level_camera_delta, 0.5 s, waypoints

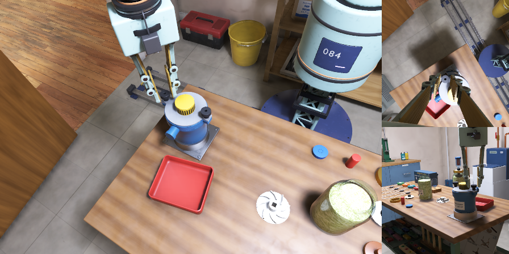R -125 493 454, 0 100 0, 95 0 32, 33. Camera 1481, -9 83 55, 99 11 0

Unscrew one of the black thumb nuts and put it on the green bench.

R500500500500565500467
